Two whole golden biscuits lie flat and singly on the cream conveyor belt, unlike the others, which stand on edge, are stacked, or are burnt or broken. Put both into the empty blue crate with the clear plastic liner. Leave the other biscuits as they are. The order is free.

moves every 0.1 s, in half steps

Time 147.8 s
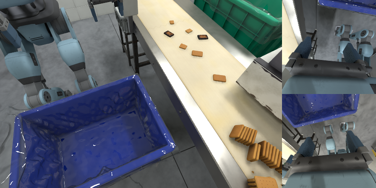C556 R404560328500600500406500466094e309532303 L468575393500600500406500466094e508536485

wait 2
L502502499
L505502496501498502500
L508504494e502502499
L510508490500496503500e500504497
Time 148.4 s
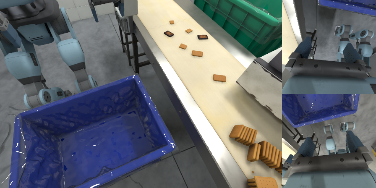C556 R404560328500600500406500466094e309532303 L468575393499600501406500465094e508536484

L513510487501494504500e501504494
L516510485501494504500e502502493
L518512484501494504500e501504489
L522516483501492504500e501502489
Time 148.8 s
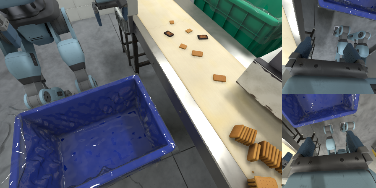C556 R404560328500600500406500466094e309532303 L472578389496600501408497461094e508536483

L525518480502492506500e504500492
L530518480502490506500e503500488
L531520478501490504500e503498488
L534522479502488503500e505496486
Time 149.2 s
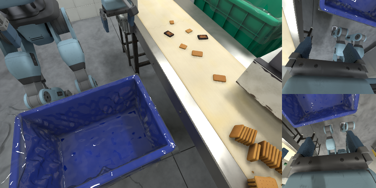C556 R404560328500600500406500466094e309532303 L478582385491600502411493454094e509536480

L540524479504488505500e505494484
L544524479502486506500e505494486
L547526479501486504500e504494489
L548526481502484503500e505494486
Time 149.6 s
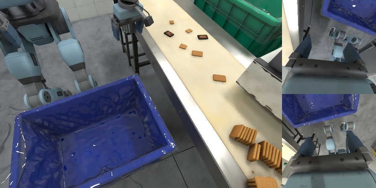C556 R404560328500600500406500466094e309532303 L486587381488599503416491446094e510536477

L552526483502484503500e505492486
L556528484501484502500e505490486
L560528486501482502500e505490486
L563526490503482500500e505490486
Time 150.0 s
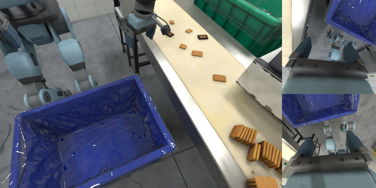C556 R404560328500600500406500466094e309533303 L498593377485599504424491436094e511534474

L565524493502482499500e504488489
L568524496502482499500e504488489
L571522501502482499500e504486489
L572520502500480497500e502488493
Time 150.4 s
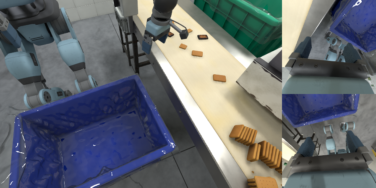C556 R404560328500600500406500466094e309533303 L515599376484599503435492425094e512531472

L573518507501480494500e502490493
L571518511501482494500e504484492
L573514512501482494500e504484492
L573510517501482494500e502488496
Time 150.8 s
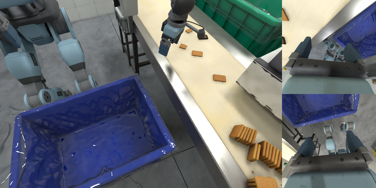C556 R404560328500600500406500466094e309532303 L529603377487599502445494417094e512528470

L570510519501482494500e502492496
L567508522500484493500e504488495
L564504521500484493500e502486499
L563502522500484493500e502490499
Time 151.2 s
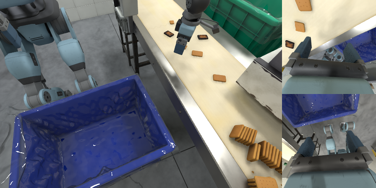C556 R404560328500600500406500466094e309532303 L546605382492600500458497409094e513526469

L557502524501486494500e502492499
L554500524501488494500e502490499
L547498522501488494500e502490499
L541498521501490494500e502492499
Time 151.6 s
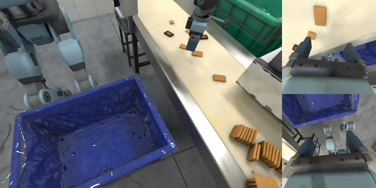C556 R404560328500600500406500466094e309532303 L557605387495600500466498406094e513524469

L537498519501492494500e502494499
L531498517501492494500
L525498513499494496500
L519498511500496497500
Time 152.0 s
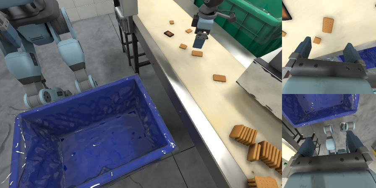C556 R404560328500600500406500466094e309532303 L565604391499600500472500404094e513523469

L510498507
L505500504499498498500
L503500500
hold
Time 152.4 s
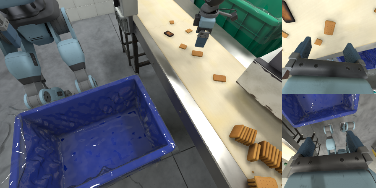C556 R404560328500600500406500466094e309532303 L567604392500600500474500403094e513523469

hold
L500500500500500500468
hold
hold
hold
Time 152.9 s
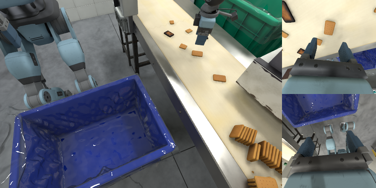C556 R404560328500600500406500466094e309532303 L567604392500600500474500403062e513523469

hold
hold
L502510499
L504518499500500500496
L506528498
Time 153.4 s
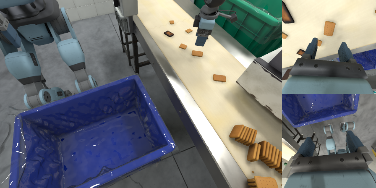C556 R404560328500600500406500466094e309532303 L567606392500600500474500403062e513524468

L507536500
L507538500e506504475
L509538498500500500497
L508536497
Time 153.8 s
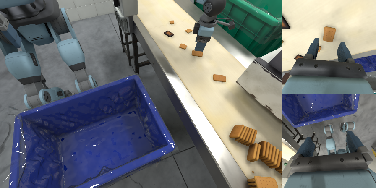C556 R404560328500600500406500466094e309532303 L569614392500600500474500403055e514525464

L504538499
L504536499
L503536500
L502530499
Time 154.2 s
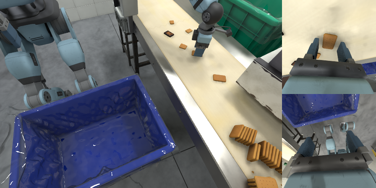C556 R404560328500600500406500466094e309532303 L570622392500600500474500403055e514528459

L500522500
L501512502
L500504500
hold
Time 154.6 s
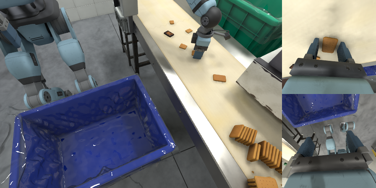C556 R404560328500600500406500466094e309532303 L570625392500600500474500403055e514529458

L500502500500500500497
hold
hold
L500502500500500500497
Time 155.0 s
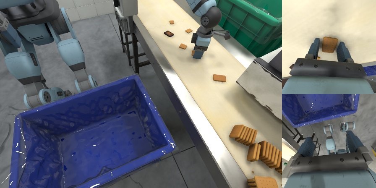C556 R404560328500600500406500466094e309533303 L570625392500600500474500403052e514529458

hold
L499502498500500500497
hold
L502502499500500500497
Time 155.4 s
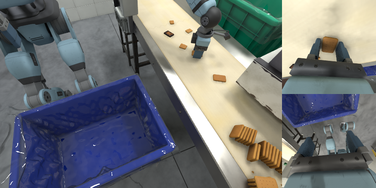C556 R404560328500600500406500466094e309533303 L570625392500600500474500403043e514529458

hold
L500502500500500500497
hold
L500502500500500500497
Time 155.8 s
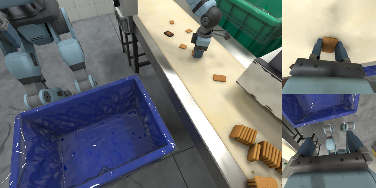C556 R404560328500600500406500466094e309532303 L570625392500600500474500403040e514529458

hold
L500502500500500500497
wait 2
L500500500500500500497
L500490500
L500474500
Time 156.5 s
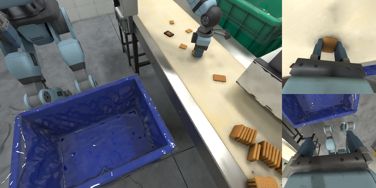C556 R404560328500600500406500466094e309533303 L570625392500600500474500403037e514529458

L500452500
L499436498
L491424489
L480420480
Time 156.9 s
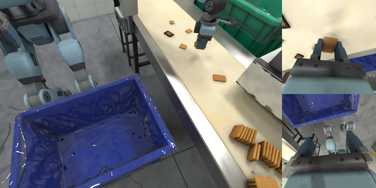C556 R404560328500600500406500466094e309532303 L569609390500600500474500403037e514525464

L464428462
L450442448
L440462435e503486485
L436478433
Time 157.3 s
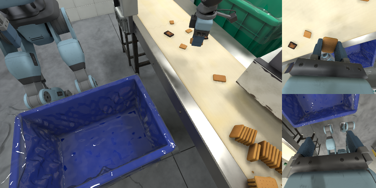C556 R404560328500600500406500466094e309532303 L557598378500600500474500403037e514522464

L441484437
L450490448
L465494464
L477496477
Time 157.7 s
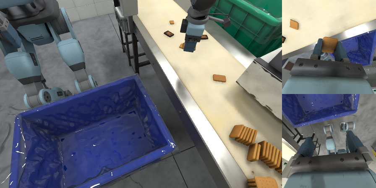C556 R404560328500600500406500466094e309532303 L548596369500600500474500403037e514522459

L489498489
hold
L500500500
hold
L499500498
L490502493
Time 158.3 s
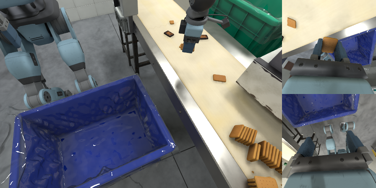C556 R404560328500600500406500466094e309532303 L546595367500600500474500403037e514522458

L477504483
L461508469
L446510456
L433512446e501502459
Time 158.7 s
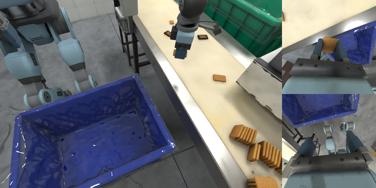C556 R404560328500600500406500466094e309532303 L537597359500600500474500403037e515522454

L422514439e501496452
L417516435
L416514433
L416516433
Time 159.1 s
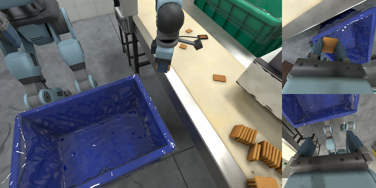C556 R404560328500600500406500466094e309533303 L518601345500600500474500403037e514523442

L417516435
L417516435e488508429
L417516435e485506428
L417516435e481508426
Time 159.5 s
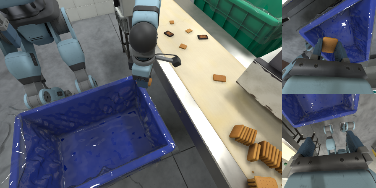C556 R404560328500600500406500466094e309532303 L502604332500600500474500403037e512525426

L417516435e478508426
L416516433
L417520435
L421528437
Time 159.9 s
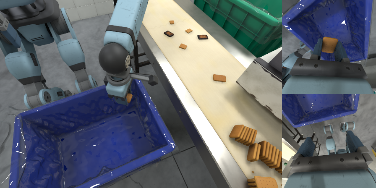C556 R404560328500600500406500466094e309533303 L482609316500600500474500403037e506528409

L421538440e460522425
L426550443e455526426
L433562448e453536433
L440574455e452546441
